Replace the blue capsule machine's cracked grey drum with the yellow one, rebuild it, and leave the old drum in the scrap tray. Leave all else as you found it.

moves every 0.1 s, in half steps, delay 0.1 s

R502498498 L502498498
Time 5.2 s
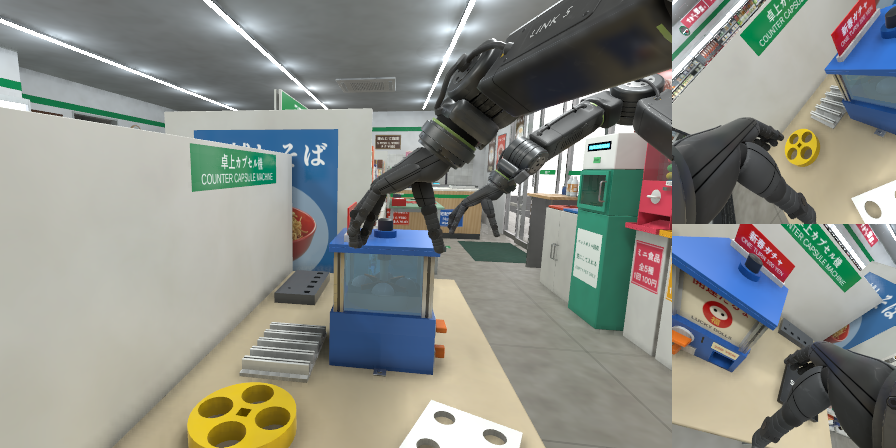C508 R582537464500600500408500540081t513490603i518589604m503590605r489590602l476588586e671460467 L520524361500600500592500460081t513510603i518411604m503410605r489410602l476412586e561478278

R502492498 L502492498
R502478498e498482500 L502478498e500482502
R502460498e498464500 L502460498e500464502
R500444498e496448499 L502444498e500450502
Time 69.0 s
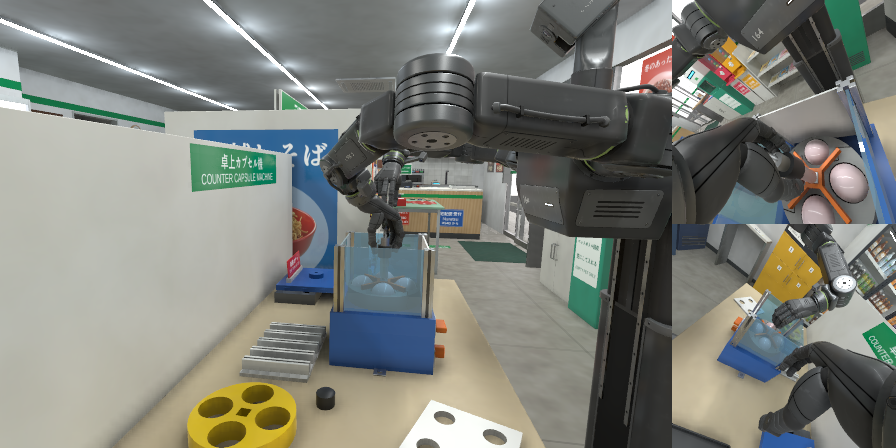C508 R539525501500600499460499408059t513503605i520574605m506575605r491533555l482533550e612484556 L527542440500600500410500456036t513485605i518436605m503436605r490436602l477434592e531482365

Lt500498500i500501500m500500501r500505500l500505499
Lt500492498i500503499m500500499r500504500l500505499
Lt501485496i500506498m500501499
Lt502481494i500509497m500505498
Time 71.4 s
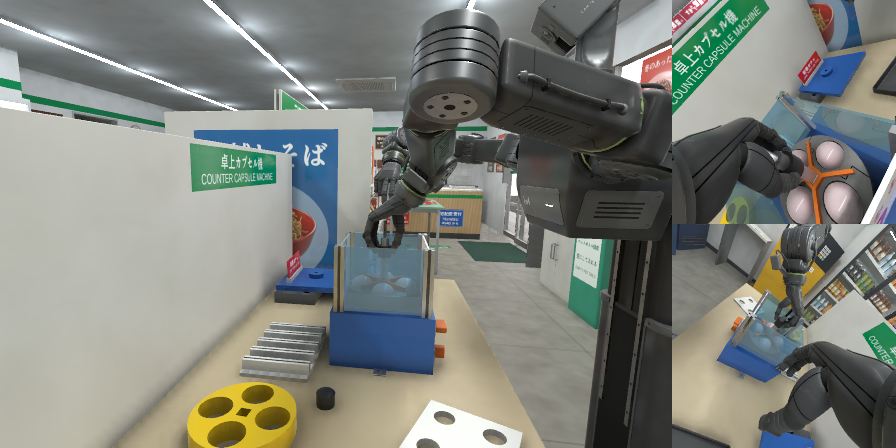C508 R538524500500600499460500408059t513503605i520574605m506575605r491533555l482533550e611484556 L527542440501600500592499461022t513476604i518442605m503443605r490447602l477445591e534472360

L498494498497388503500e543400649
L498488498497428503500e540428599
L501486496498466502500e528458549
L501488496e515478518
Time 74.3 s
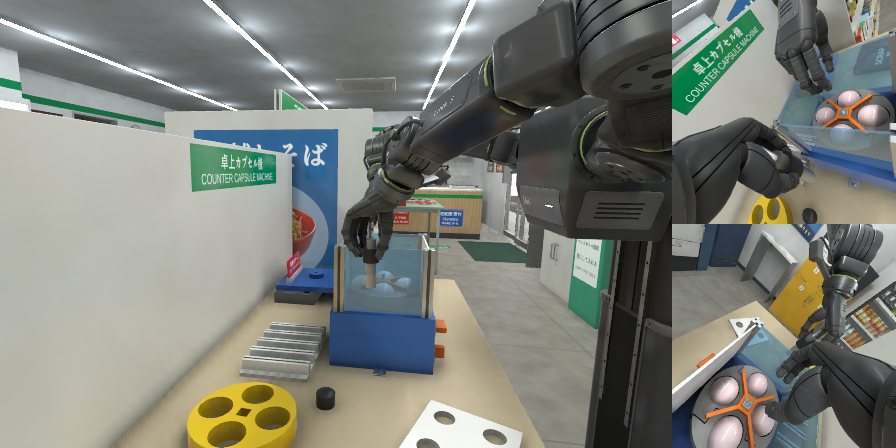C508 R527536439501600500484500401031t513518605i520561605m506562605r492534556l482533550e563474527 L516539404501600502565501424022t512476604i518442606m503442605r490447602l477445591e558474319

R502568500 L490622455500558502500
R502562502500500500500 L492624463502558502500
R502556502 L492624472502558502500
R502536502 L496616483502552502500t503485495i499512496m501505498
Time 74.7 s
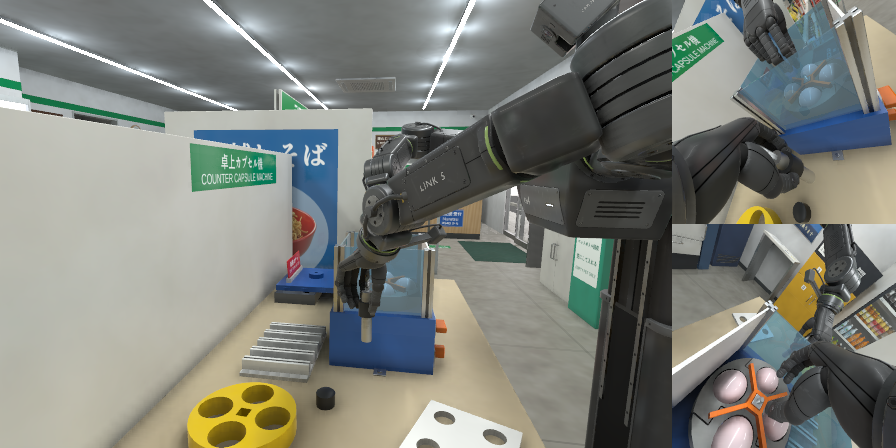C508 R527547439500600500485500401031t513518605i520561605m506562605r492534556l482533550e560479525 L514560396502600502537502407022t512476604i518442606m503442605r490447602l477445591e559486316

L500602492502546502500
R504504501 L503576497500532502500
L504552501
L502536500
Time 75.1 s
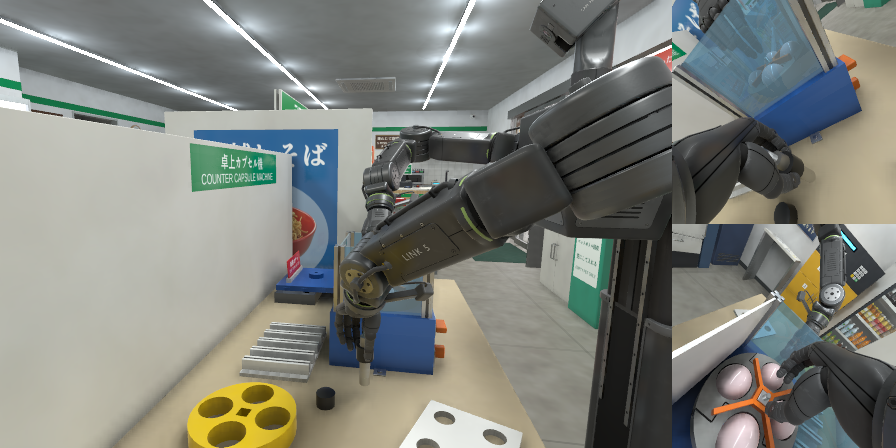C508 R526551439501600500485500401031t513518605i520561605m506562605r492534556l482533550e560482525 L514577394502600502513502401022t513477604i518442605m504443604r490447602l477445591e555496320

L502528500
L502516500
L502506500
hold
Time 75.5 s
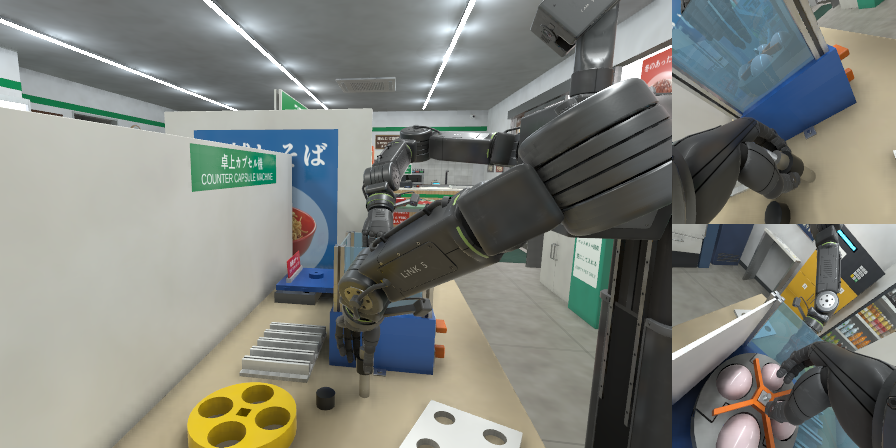C508 R527551439500600500485500401031t513518605i520561605m506562605r492534556l482533550e560482525 L514582394502600502511502401022t513477604i518442605m504443604r490447602l477445591e553499321

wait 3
R502498502
hold
hold
R502500502
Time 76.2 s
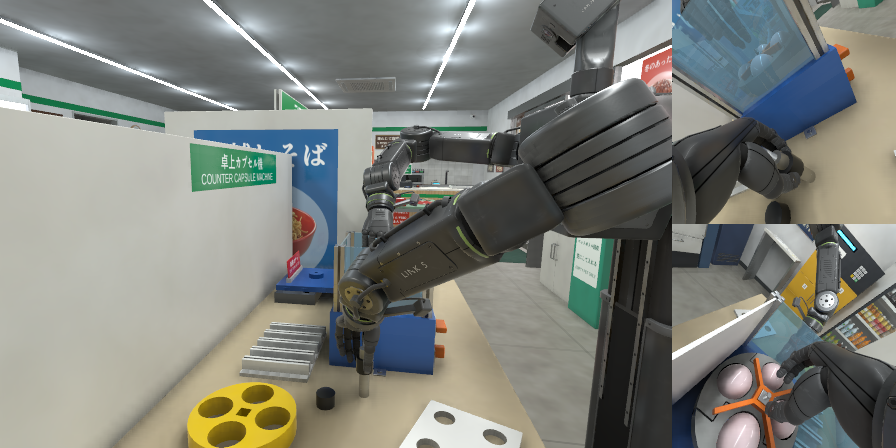C508 R527551439500600500485500401031t513518605i520561605m506562605r492534556l482533550e560482525 L514582394501600502511502401022t513476604i518442605m504443604r490447602l477445591e553500322

hold
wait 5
R504514501
R504528501
R504538501
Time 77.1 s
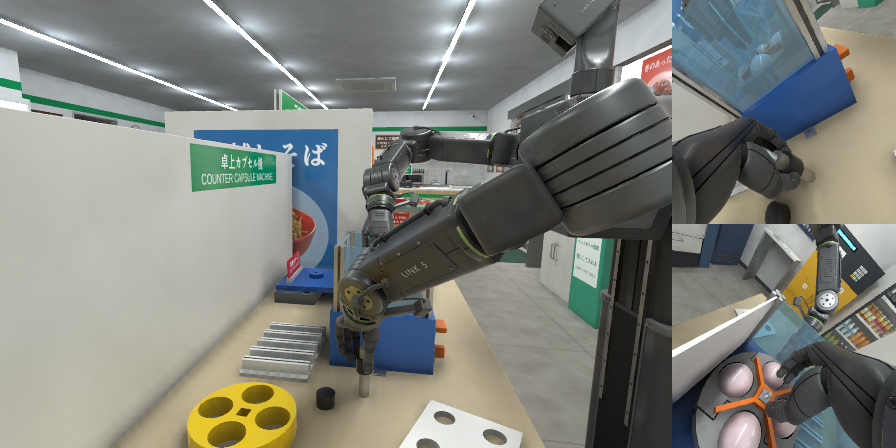C508 R527552439500600500485500401031t513518605i520561605m506562605r492534556l482533550e560482525 L514582394501600502511502401022t513476604i518442605m504443604r490447602l477445591e553500322

R503536503
R503532503e497514497
R502526500e494510490
R502516500 Le495500505
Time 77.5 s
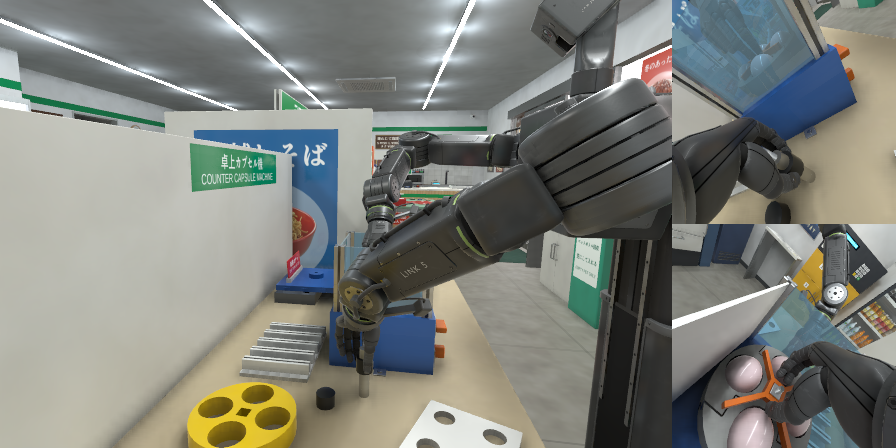C508 R527558440501600500485500401031t513518605i520561605m506562605r492534556l482533550e559486524 L514582394501600502511502401022t513476604i518442605m504443604r490447602l477445591e553500322

R502508500
Rt500498500
hold
Rt499497500m500503501
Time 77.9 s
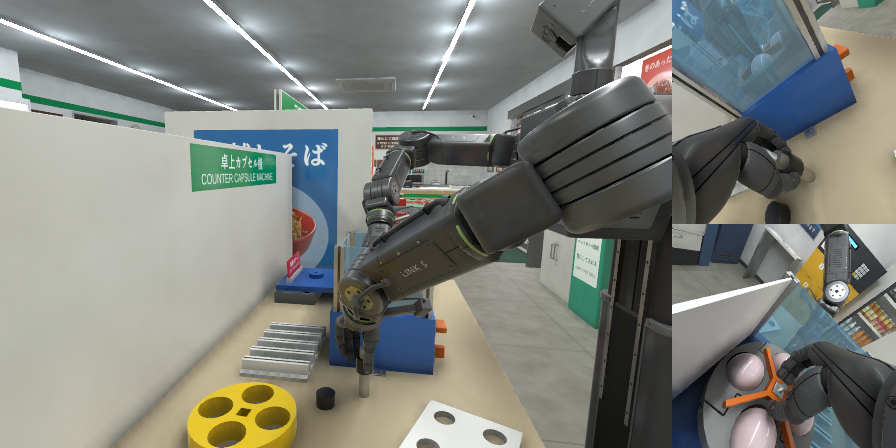C508 R527559440500600499485499401029t513519604i520561605m505560605r492534556l482533550e559485524 L514582394501600502511502401022t513476604i518442605m504443604r490447602l477445591e553499322

hold
Rt499496500
Rt500504500i500496500m500496500 L502502500t500492498i499506498m500502499
Lt499500500i500501500m500501500
Ri500496500m500496500 Lt500501500i500499500m500499500r500499500l500499500
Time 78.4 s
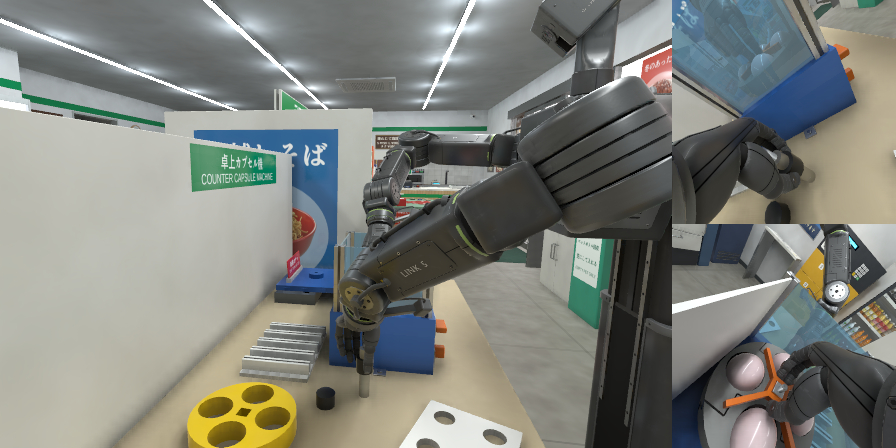C508 R527559440500600499485499401026t513520604i520559605m505558605r492534556l482533550e559485524 L514582394501600502511502401022t513477604i518441605m504442604r490447602l477445591e553499322

Rt500501500i500501500m500501500 Lt500501500i500499500m500498500r500498500l500498500
Rt500507498i500497499m500497499r500500499l500500499 Lt500502500i500498500m500497500r500497500l500497500
Rt501514496i499494498m500494498r500500497l500500498 Lt500502500i500497500m500497500r500496500l500496500
Rt501518495i499492498m500492497 Lt500510500i500491500m500492500r500489500l500487500
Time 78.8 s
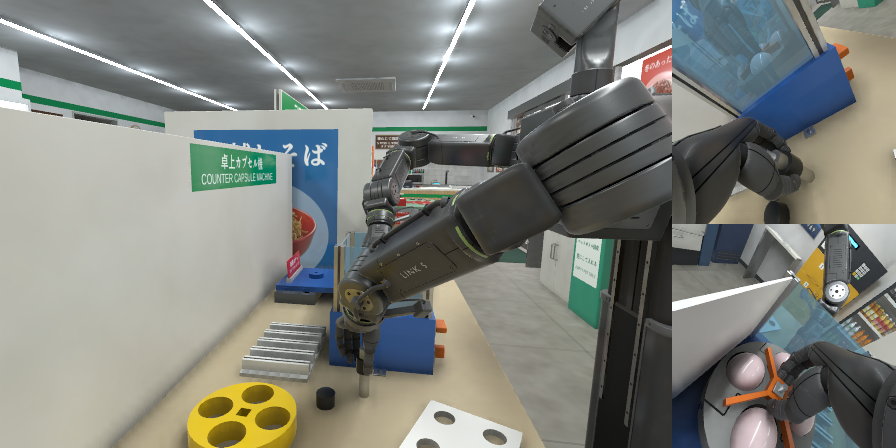C508 R527560440500600499485499401025t513521604i520558605m505557605r492534555l482533550e559485523 L514582394502600502512502401027t513479604i518439605m504440604r490444602l477443591e553499322

Rr500500497l500500498 Lt500515500i500487500m500487500r500483500l499483500
Rl501500498 Lt500514500i500489500m500488501r500484500l501487500
Rr500500498
Rr500500498l500500498
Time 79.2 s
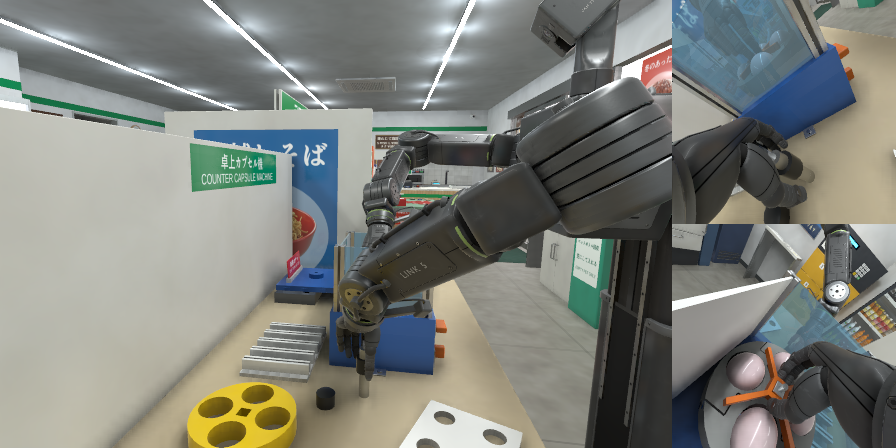C508 R527560440500600500485500401023t513521604i520558605m505557604r492533552l482533547e558485523 L514582394502600502511502401054t513494604i518426605m503427605r490427602l477426592e553499322

Ll500499500
Rr500500498l500500498
Ll500499500
R502488500 L502498500l500499500
R502468500r500501499l500501499 L502496500
R502444500 L502482500
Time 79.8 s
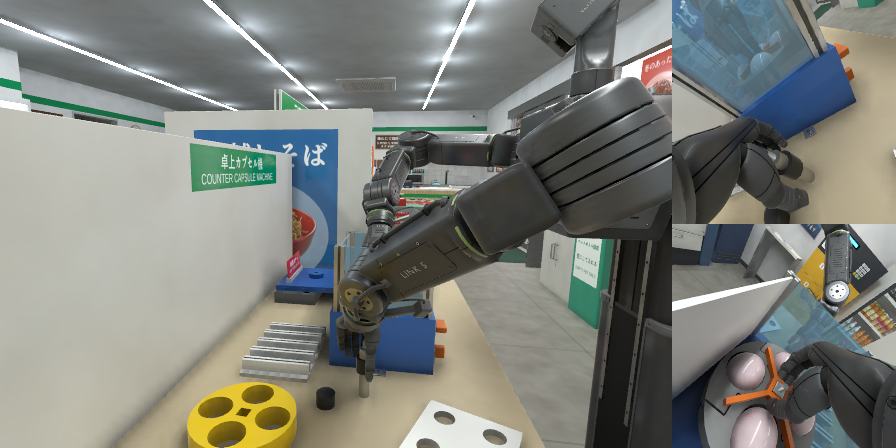C508 R527559440501600500485500401023t513522604i520558605m505557605r492533549l482533544e559485523 L514582394502600502511502401058t513496604i518425605m503426605r489425602l477424591e553499322

R502424500500502502500 L502460500
R503402503500504500500 L502432500
R503382505500506500500r500501499l500501499 L504408501e514460483
R505378526500508500500 L503402503499492496500e512452484
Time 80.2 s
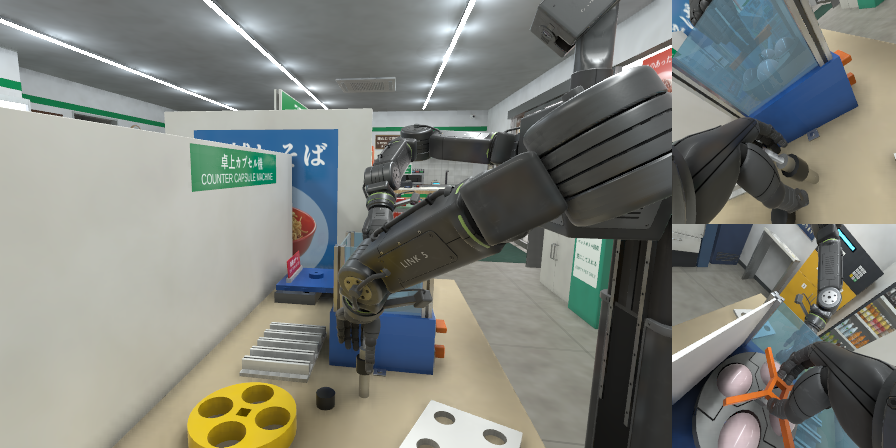C508 R527548440500600500484500401023t513522604i520558605m505557605r492534548l482534544e561480525 L513577394501600502512502401058t513496604i518425605m503426605r489425602l477424591e554497320

R505390559500510500500 L503408505494476490500
R507420596500510500500e571480569 L505422507491460484500
R508454623500510500500r499501499e581502577 L504434511488446479500
R508484639498510500500e589520579 L504442511487440477500
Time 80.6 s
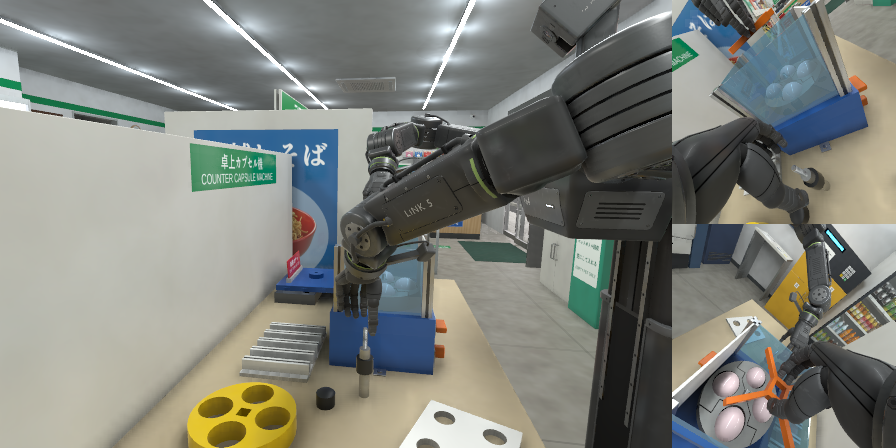C508 R527529447500600500479500402023t513522604i520558605m505557605r492535548l482535543e569473533 L514562394506600500522499403058t513496604i518425605m503426605r489425602l477424591e557488318

R509502643500508498500e592532574 L504448511485438476500e495470505
R509528635500508498500e583540561 L504448509485438476500
R509558619500510498500e571544549 L503448507485438476500
R506592593500510500500e552546534 L503448507485438476500
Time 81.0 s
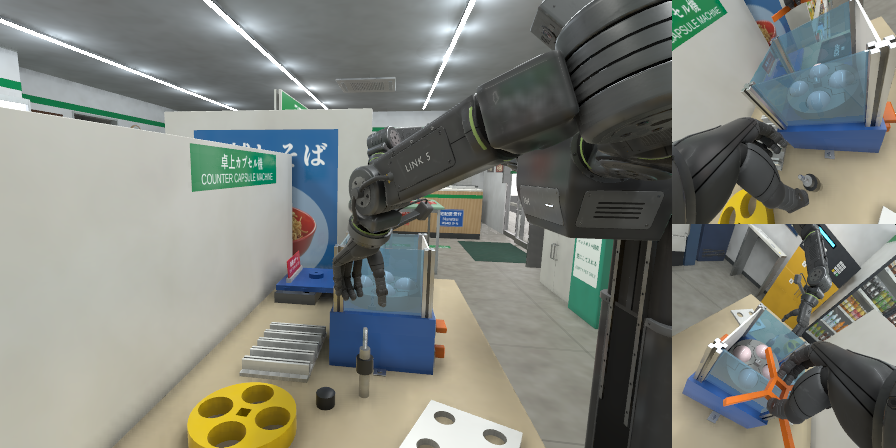C508 R528528470500600499474499404023t513522604i520558605m505557605r491536547l481535543e584477546 L515552396520598496553486417058t513496604i518425605m503426605r489425602l477424591e556482319

R506618567502510500500 L503448507485438476500
R504634546502508500500 L505450507485438476500
R502638535502508500500 L503448507485438476500
R503640531500508500500 L503448505485436476500
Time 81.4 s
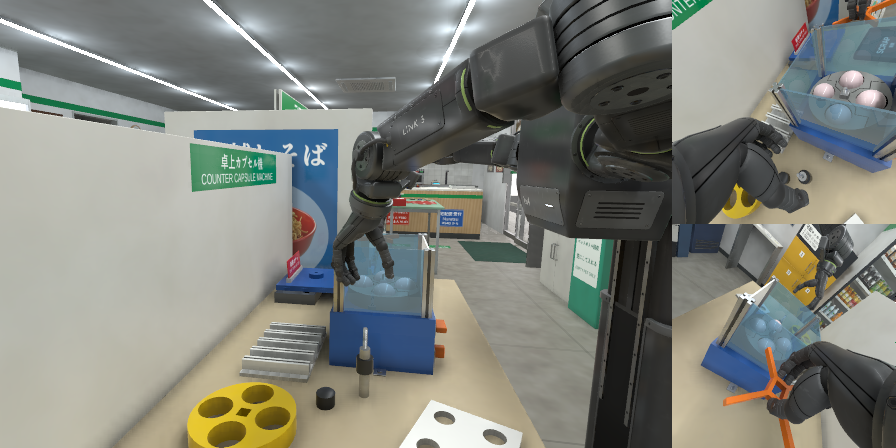C508 R528546483500600499468499405023t513522604i520558605m505557605r491536547l481535543e591485550 L515544397535594498576471442058t513496604i518425605m503426605r489425602l477424591e555476321

R504638529500508500500e489548495 L505448505487438477500
R506638530500508500500 L505450505486438479500
R504638529502510500500 L505450505484438478500e489454532
R505626526502508500500 L505448505485438476500e490448537
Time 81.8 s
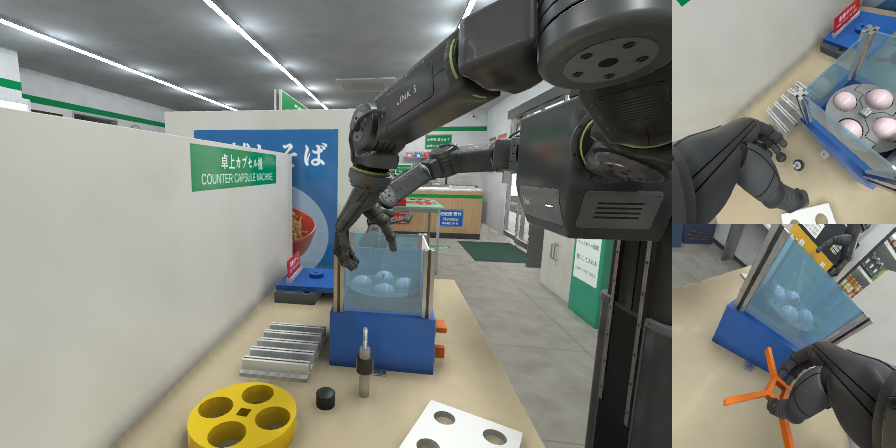C508 R529570489501600498464499407023t513522604i520558605m505557605r491536547l481535543e589494550 L516535398547588506586456476058t513496604i518425605m503426605r489425602l477424591e553470325

R504606519502506502500 L505448503485438476500e492448537
R503582513 L505448503485438476500e493456533
R503560505 L507450504485438476500e496454536
R502540500 L507450504487440477500e500450539
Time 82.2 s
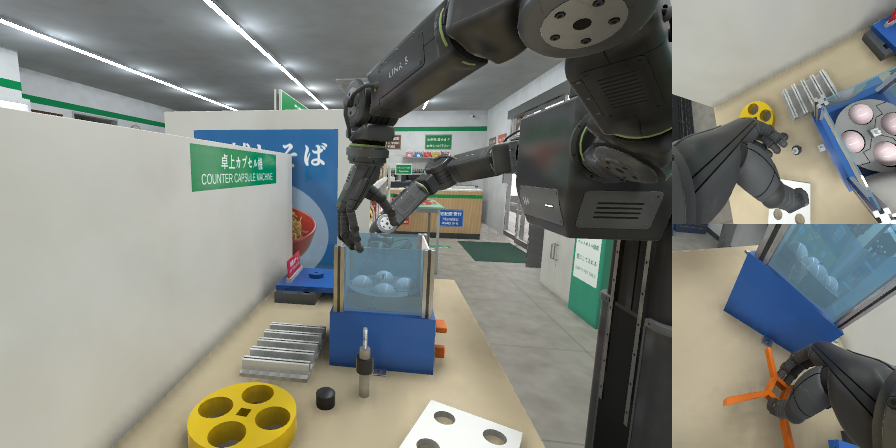C508 R529589493501600499460499408023t513522604i520558605m505557605r491536547l481535543e587503548 L517526399554582517582444512058t513496604i518425605m503426605r489425602l477424591e552462331

L507452504486444479500e503444542
L506458501488452481500e504452536
L504470501491464486500e504462529
L504482501496478491500e502478521
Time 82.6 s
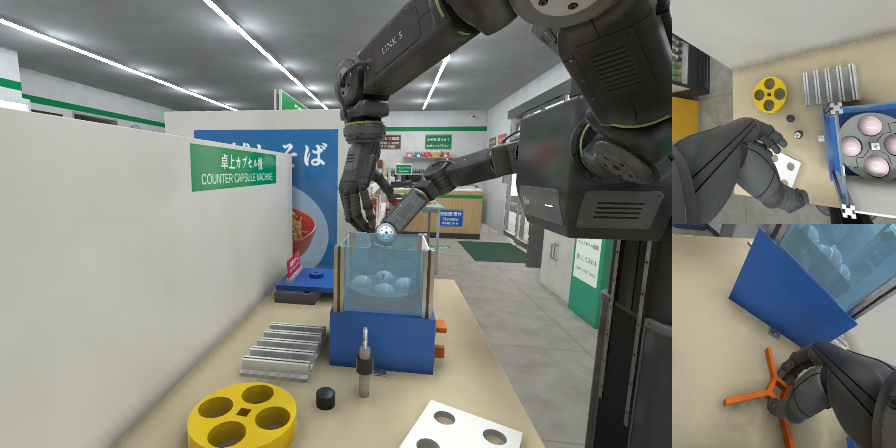C508 R529595493500600499460499408023t513522604i520558605m505557605r491536547l481535543e586506547 L518518401557577530564436542058t513496604i518425605m503426605r489425602l477424591e552453337

hold
L502496498
hold
hold
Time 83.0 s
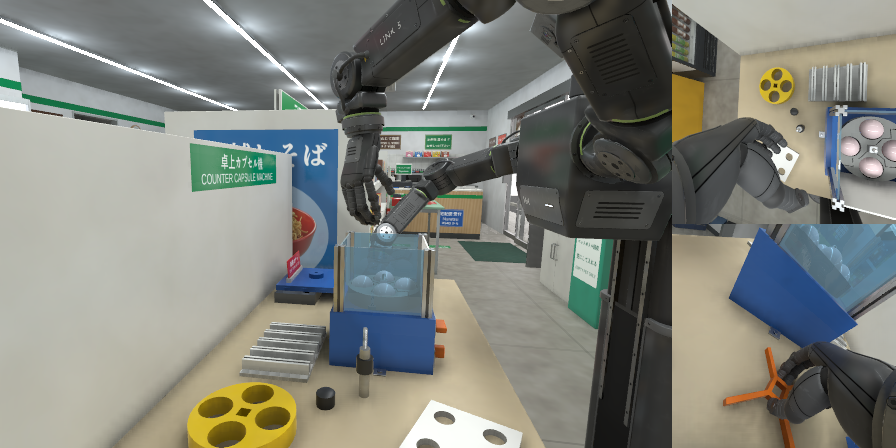C508 R529595493500600499460499408023t513522604i520558605m505557605r491536547l481535543e586506547 L518516401557575534557434549058t513496604i518425605m503426605r489425602l477424591e553450339

hold
Lt500492500i500498500m500493500r500506500l498498499
Lt499486501i500494500m500492500r499508500l497502501
Lt498486500i500492499m500492500r498508500l499507502
Lt500483498i501492499m500492499r498508499l499507502
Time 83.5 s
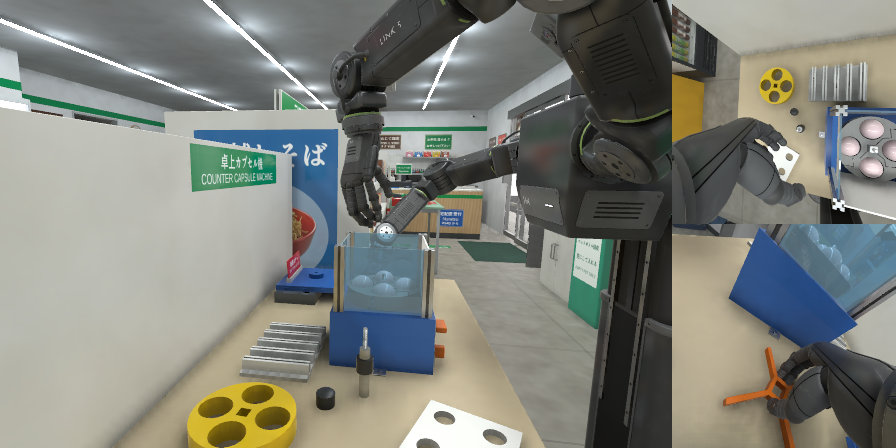C508 R529595493500600499460499408023t513522604i520558605m505557605r491536547l481535543e586506547 L518516401557575534557434549054t512487605i518421605m503419605r489431602l475426592e553450339

Lt501483497i502492498m500492499r499508499l499507502
Lt502484497i501492498m500492499r500507499l499507501
Lt502485496i501492498m500492499r501507498l500507501
Lt503486495i501492497m500492498r501507498l500507501
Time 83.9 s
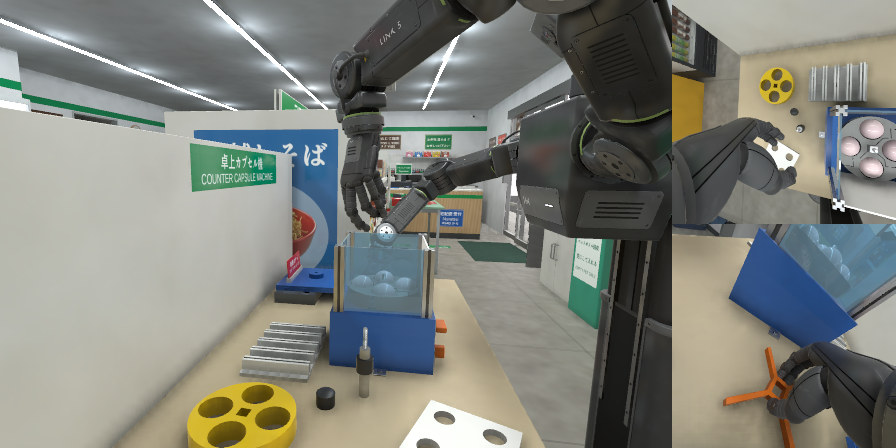C508 R529595493500600499460499408023t513522604i520558605m505557605r491536547l481535543e586506547 L518516401557575534557434549045t513467602i519411603m503409605r488440601l474436594e553450339

Lt503486495i501493497m500492498r501507498l500507500
Lt503488495i501493497m500492498r501507498l501507500
Lt502489495i500493496m500492497r501507497l502507500
Lt502492496i500493496m500492497r501507497l502507499
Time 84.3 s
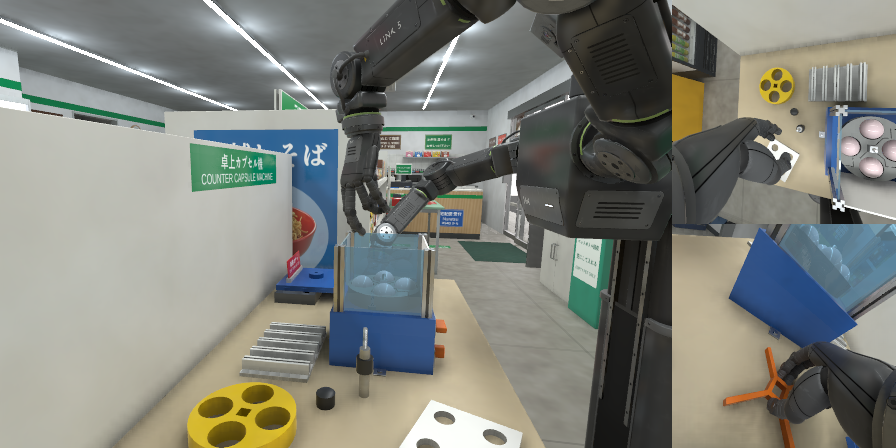C508 R529595493500600499460499408023t513522604i520558605m505557605r491536547l481535543e586506547 L518516401557575534557434549038t516451596i521401599m503398602r489449598l475444595e553450339

Li500493496m501492496r501506497l502507499
Li501493496m501492496r501506497l502506499
Rt500509498i500497499m500496499 Li501495496m500493495r501506496l503506498
Rt499500500i500499500m500499500 Lt501502501m500493495r501506496l503506498
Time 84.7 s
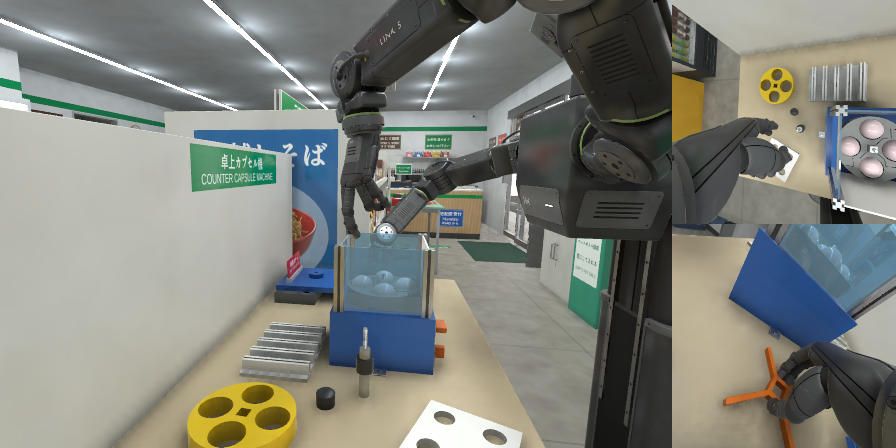C508 R529595493500600499460499408023t513522604i520558605m505557605r491536547l481535543e586506547 L518516401557575534557434549042t518445593i521392594m504388597r490457594l478453594e553450339

R502496500t500499500i500501500m500501500 Lt501504503i500497498m500494497r501506496l502506498
Rt500499500i500502500m500501500 Lt501505503i500497498m500497498r500505496l502506498
R500486500t500499500i500503500m500502500 Lt501505503m500497499r500505496l502506498
R500470498t500498500i500503500m500503500 Li500497497m500497498r499505495l502506497
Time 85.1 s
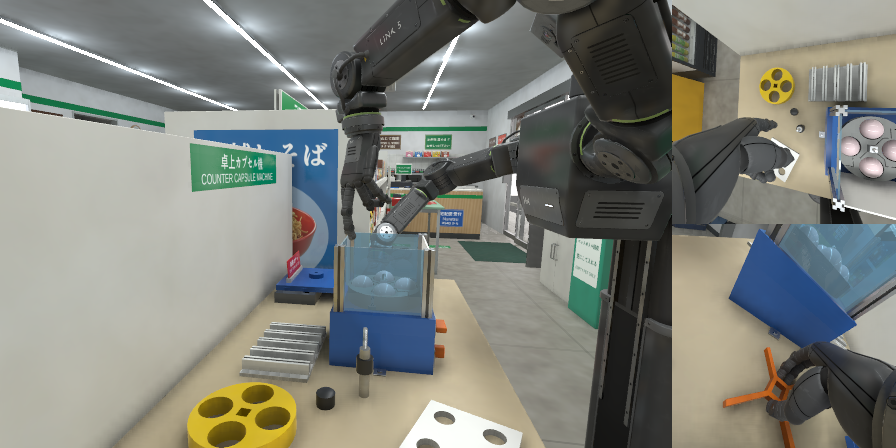C508 R529594493500600499460499408027t513519604i520560605m505559605r491536547l481535543e586506547 L518516401557575534557434549050t519449596i521390592m504382593r491465589l481461591e553450339

R503450497502494502500t500491500i500508500m500509500r500500502l501498502 Lt501503502r500505495l502506497
R506438493505480507500t500486500i500513500m500513500r500499503l500499502 Li500497497m500497498r500505495
R506432489508464512500t500487500m500512500r500498506l500498505 Lt501501501i501497497r500504495l502504498
R509432488511450517500l500500503 Li501496496m500498499r501504495l502502498
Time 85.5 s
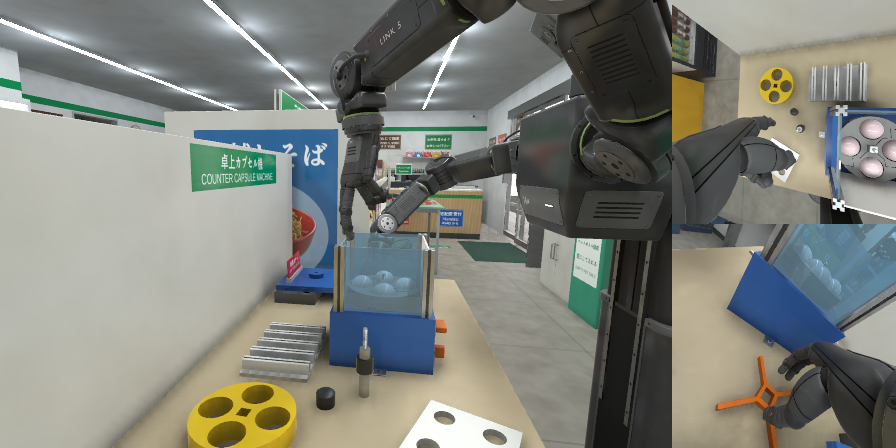C508 R529586493498600500466500406048t512509605i520570605m505570605r491535549l482534545e588502548 L518516401557575534557434549057t520452598i521387589m504378591r491471583l482467588e553450339

R509434486512440519500t500497500r500500503e499470504 Lt501498500i501496496m500498499r501504495
R509434486514436520500r500500502l501500501 Lt500497498i500496495m500498498r501503495
R509434486514436520500l500500501 Lt497495497i500496496m500497498r501503495l502501498
R509434486514436521500r500500502l500500501 Lt496495496i500497496m500498498r501503495
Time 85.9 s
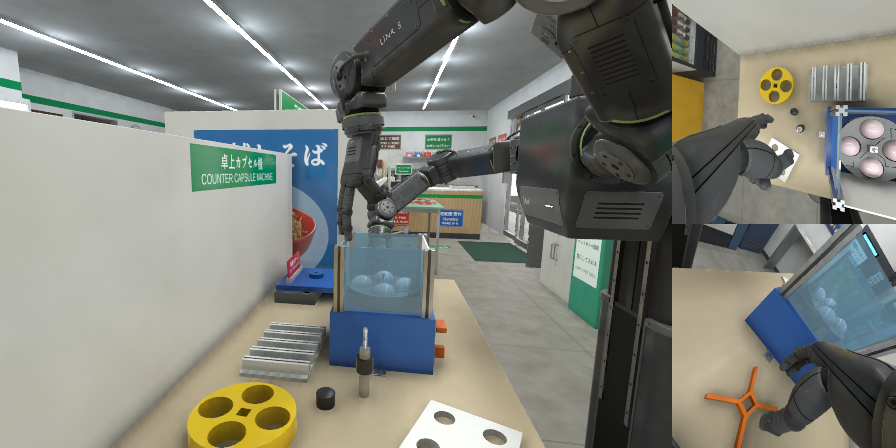C508 R530575491485599505499505400058t512504604i520574605m505575605r491534554l482534548e588497549 L518516401557575534557434549059t521450597i522382584m504375589r492475577l484470586e553450339

R511434486514436521500l500500501 Lt497496496m500498498r501503494l502501498
R509434486514436521500 Lm500498498r501503494l502501498
R509436488514436520500 Lr500502494l502501498
R509436488514436520500l501500501e487472495 Lr500502495l502501498
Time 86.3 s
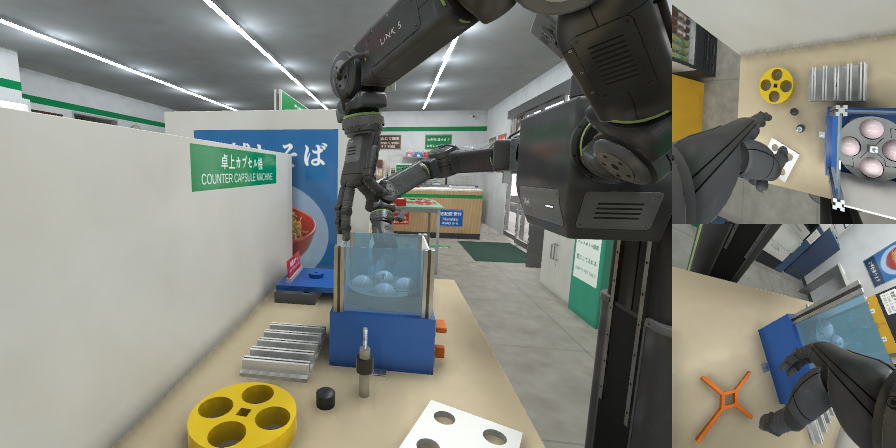C508 R531564488471596504535515407058t512504604i520574605m505575605r491534555l482533549e588494549 L518516401557575534557434549057t517445593i522380581m504372586r493479570l485471583e553450339

R509436488514436520500e487470493 Li500500501r500501496l502501498
R509434488514436521500e489466494 Lr500500497l502501498
R509436488514436521500l500499500 Lr500499498l502501498
R509434488514436521500 Lr500499498l501501498
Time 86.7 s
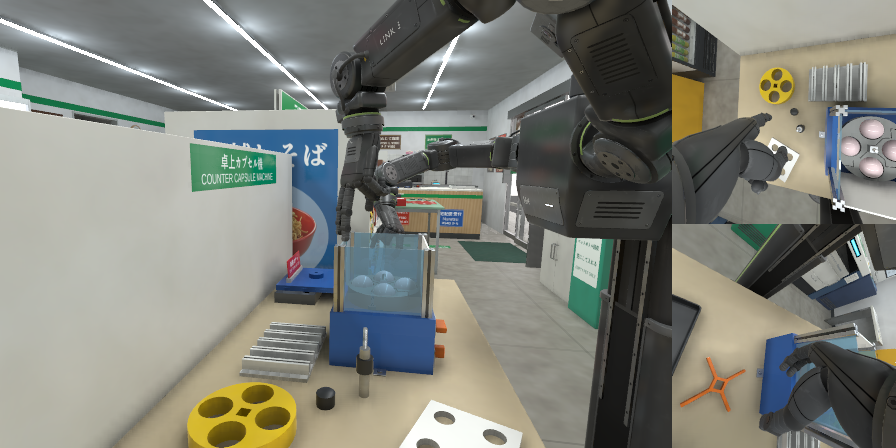C508 R532553486458591498564528428058t512504604i520574605m505575605r491534555l482533550e587489549 L518516401557575534557434549057t517445593i522379582m504371586r493480564l485473581e553450339

R509434488514436520500 Li500500499r500499498l501501498
R509434488514436520500 Lr500499498l501501498
R509436488514436520500e493464494 Lr500499498l501502498
R506436489514438521500e494450490 Lr500499498l501501498
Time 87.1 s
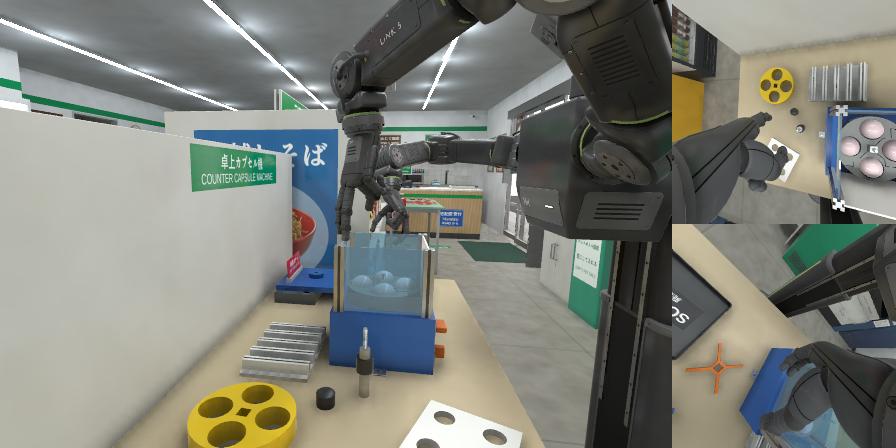C508 R533542484450586488581541459058t512504604i520574605m505575605r491534555l482533550e586484548 L518516401557575534557434549057t517445593i522380581m504371586r493478561l485474579e553450339

R506436489514438521500e495438487 Li500500501r500499498l501501498
R506436489514436521500e499432485 Lr500499498l502501498
R508434490514436521500e504428482 Li500500501l502501498
R506434489514436521500e506428481 Lr499499498
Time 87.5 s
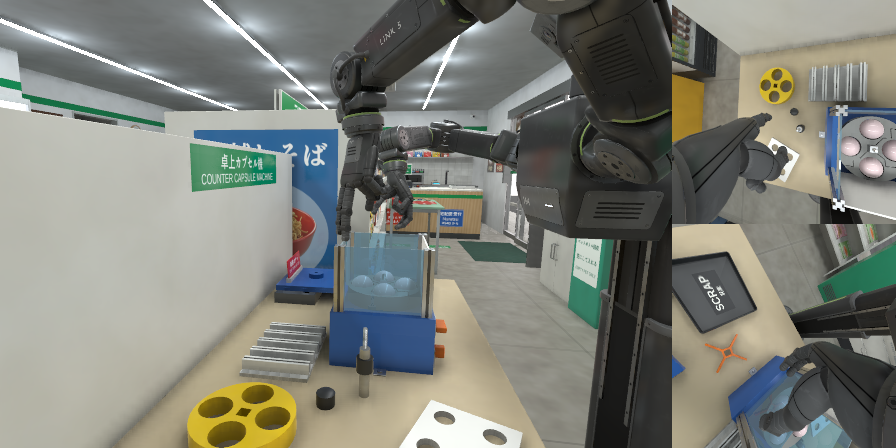C508 R533531482446581475584554494058t512504604i520574605m505575605r491534555l482533550e585475546 L518516401557575534557434549057t517445593i522379582m504371586r493477558l486475577e553450339

R506436489514438520500e511428480 Li500499498l501501498
R506438489514438520500e511432478 Li500498497r500499499
R506446491511448517500e514444483 Lr500498499l501500498
R504458493507460514500e511462488 Lr500498499l501500498
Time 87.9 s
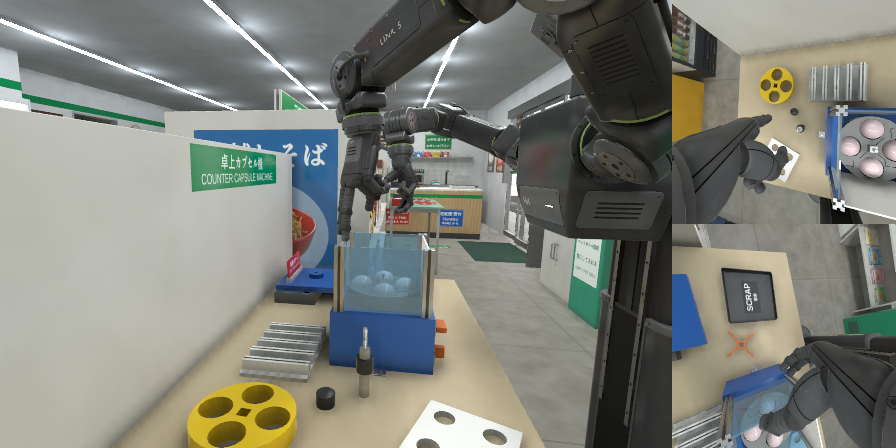C508 R534520480449577461573563528058t512504604i520574605m505575605r491534555l482533550e587463543 L518516401557575534557434549057t517445593i522380582m504371586r493476556l486476576e553450339

R503474495504474509500e506482493 Lr500498499l501500498
R502486498 Lr500499498l501501498
Lr500499498l501501497
Lr499499498
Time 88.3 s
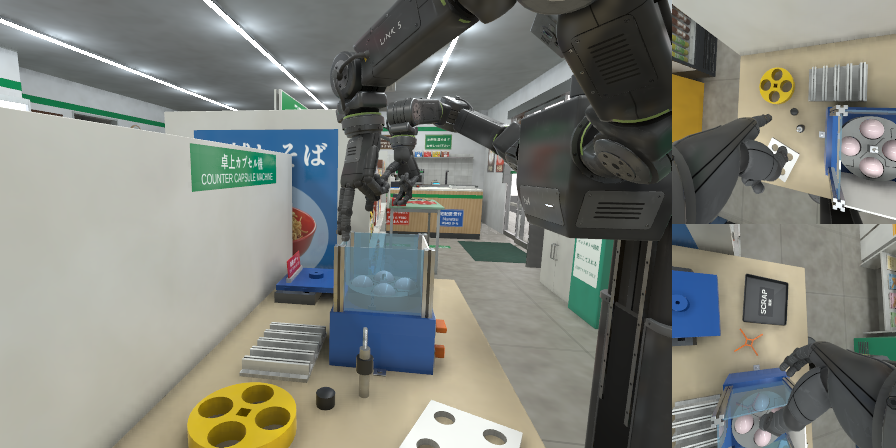C508 R534516479451575456564565540058t512504604i520574605m505575605r491534555l482533550e589458542 L518516401557575534557434549057t517445593i522379582m504371586r493474554l486476574e553450339

Lr499498499l501500498
Ll501500498
Rt500507500i498502500m498507500r500499497l501500497 Lr500498499l501500498
R502500498t499516500i498504500m498508500 Ll501501497
Rt498515500i499508499m499508500r500499497 Lr500498499
Rt500517498i501508499m500508499r500499497l500499498 Lr500498499l501500497
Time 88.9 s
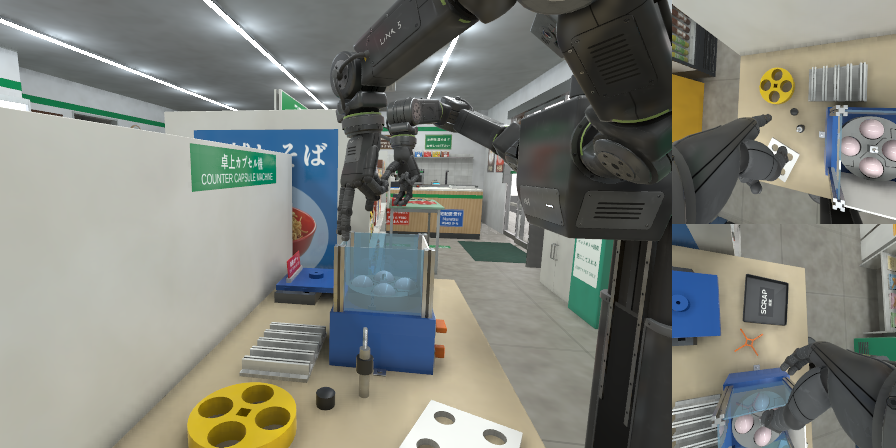C508 R534515479451575456564565540055t512511605i518576605m504580605r491533553l482533547e589458542 L518516401557575534557434549057t517445593i522379581m504371586r492471551l486477570e553450339

Rt502517497i501508499m500508499r500499497 Lr500498499
Rt502516496i501508498m500508498 Ll501500498
Rt503515496i501508498m500508499 Ll501500497
Rt503514495i501508498m500508498
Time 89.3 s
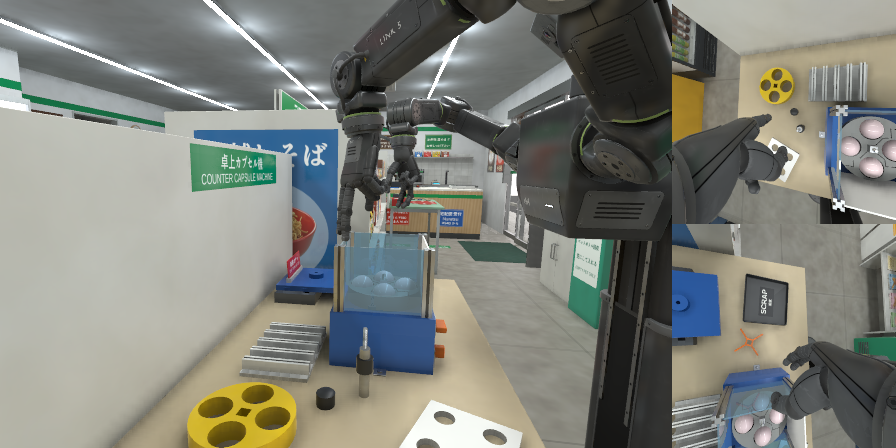C508 R534516479451575456564565540044t513532602i519586603m504590604r492532550l482532545e589458542 L518516401557575534557434549057t517445593i522379581m504371586r492468549l486477567e553450339

Rt503513495i501508497m500508498 Ll501500497
Rt502512495i501507497m500508498 Ll501500497
Rt502511495i500507497m500508497
Ri500507496m500508497 Ll501500497
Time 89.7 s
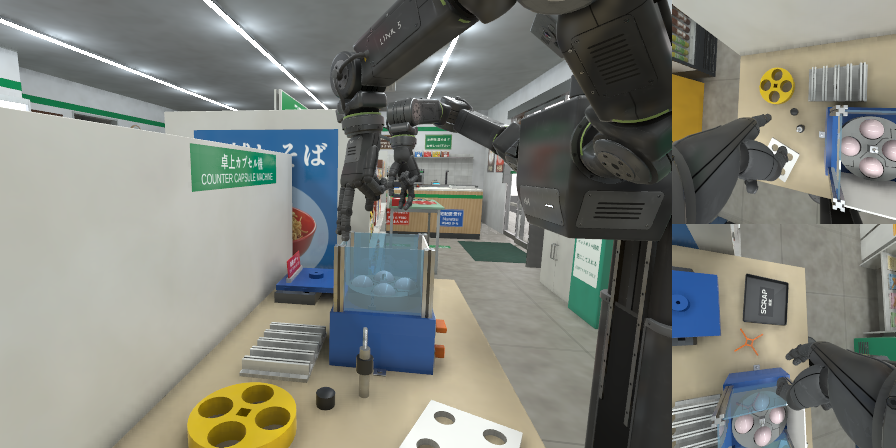C508 R534516479451575456564565540038t516548596i520597600m504600602r492532550l482532545e589458542 L518516401557575534557434549057t517445593i522379581m504371586r492468549l486477564e553450339

Ri500507496m500508496
Ri501506496m500507496 Ll501500498
Ri501506496m500507496 Ll501500498
R501500488i501505496m500506496 L504500511i501498497
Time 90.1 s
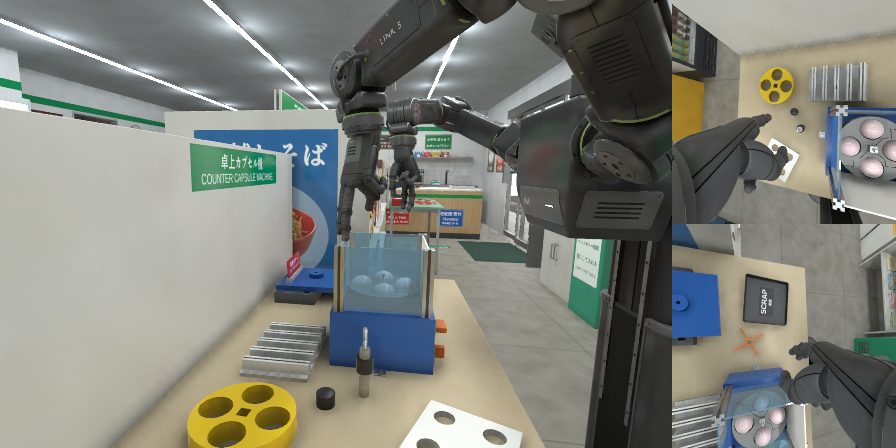C508 R534516479451575456564565540040t517555593i521605595m504610597r492532550l482532545e589458542 L518516401557575534557434549057t517445593i522379581m504371586r492468549l486477562e553450339

R499502469i500505496 L506502530l501500498
R494506443i500505496m500503498 L510506556
R488508417i500505496e437474443 L515508581i500498497l501499498
R486510398i501504497e426470426 L519512600
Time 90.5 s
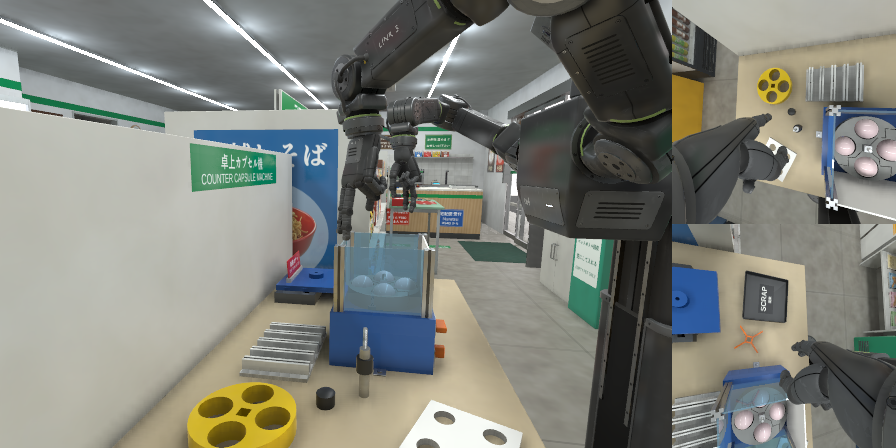C508 R534516475451575456564565540046t517555593i521612590m504616593r492532550l482532545e586457540 L519516405557575534557434549057t517445593i523379581m504371586r492468549l486477560e551450342

R484512388500500500500i501502498m500501500e422470415 L521512611l501499498
R486512386i500502498m500501500e426478410 L520512613
R486510388m500502499e430484409 L521510611l500500498
R489510401m500502499e442492420 L520510597
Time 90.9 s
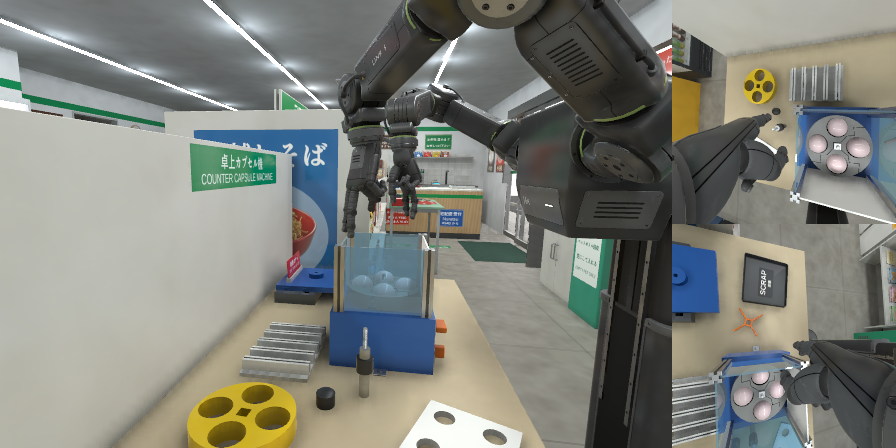C508 R531518457451576457565565540049t517555593i522615588m504618593r492532550l482532545e574452526 L521518423557575533558435549057t517445593i523379581m504371586r492468549l486476558e546448356

R493506423t500499501i500502497m500502499e457496435 L516508575l500499498
R495504450m500502499 L510506547l501499498
Ri501502497m500502499 L507502524l501499498
R500500490m500502499 Ll501499498
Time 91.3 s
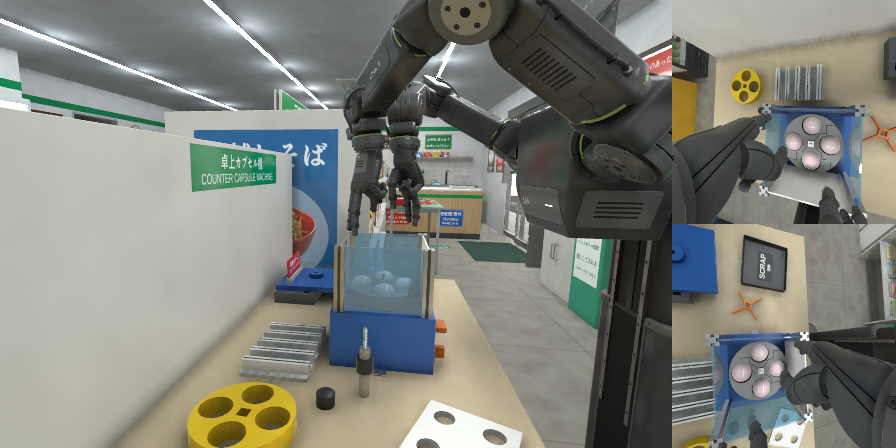C508 R529520443451576456565565540051t517555593i522617586m504621592r492532550l482532545e566450514 L523520437557575533557435549057t517445593i523379581m504371586r492468549l485476556e543448368

Rt500501499i500503497m500502499
Rm500502499 Ll500499498
Rm500502498 Ll500499498
Ri500502497m500502498 Li500498497l500499498
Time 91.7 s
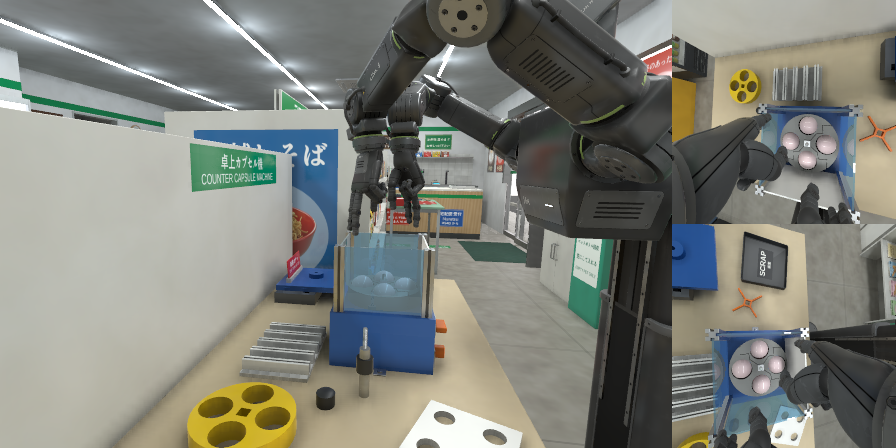C508 R529520442451575456564565540053t517555593i522618584m504624590r492532550l482532545e565450513 L524520438557575534557434549057t517445593i523378580m504371586r492468549l485475554e543448368

Ri501502497m500502498 Ll500499498
Rm500501499
Rm500501500 Ll500499498
Rm500501500
Rm500501499 Ll501499498
Rm500502498 Ll501499498
hold
Ll500499499
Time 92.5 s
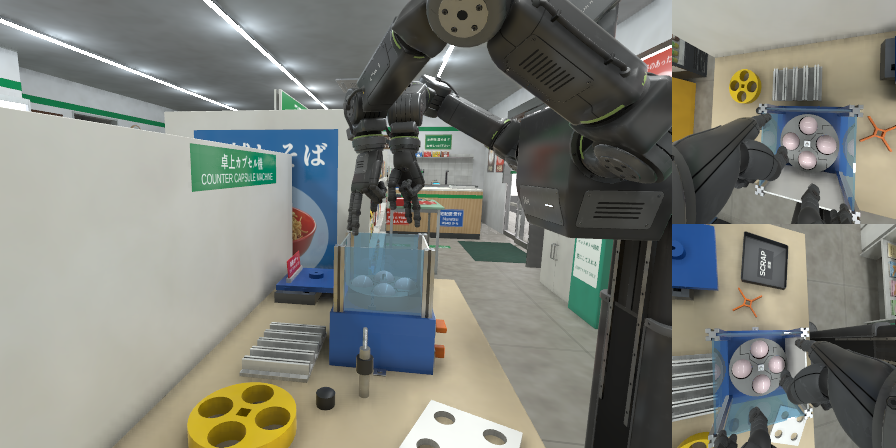C508 R529520442451575456564565540055t517555593i523619584m504628586r492532550l482532545e565450513 L524520438557575534557434549058t517445593i522378580m504371586r492468549l484472550e543448368

Ll500499499
Ll500499499
L504498501l500499499
Ll500499499
Ll500499499
L502498500l500499499
Ll500499499
Ll500499499
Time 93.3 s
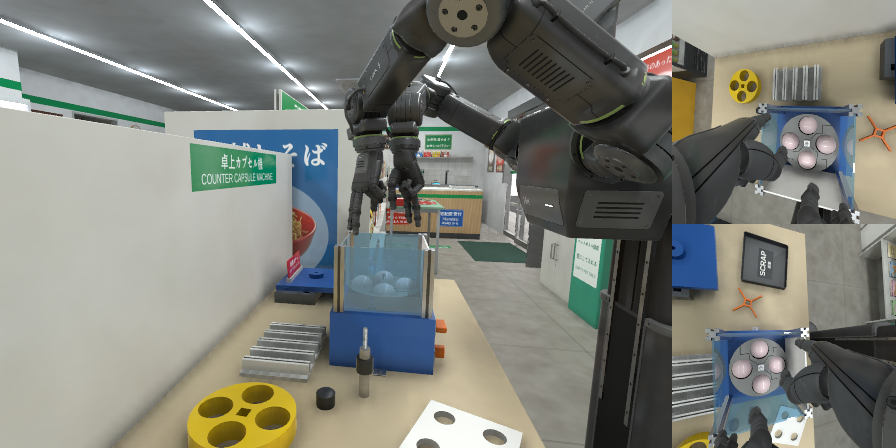C508 R529520442451575456564565540056t517556593i523619584m504629586r492532550l482532545e565450513 L524520438557575534557434549058t517445593i523378580m504371586r492468549l483470547e543448368

Ll500499499
R502512500i500503497 L502514498l500499499
R502536500 L502538498
R502562500i500503497 L502562500e484524515
R502580500e476530489 L502580500
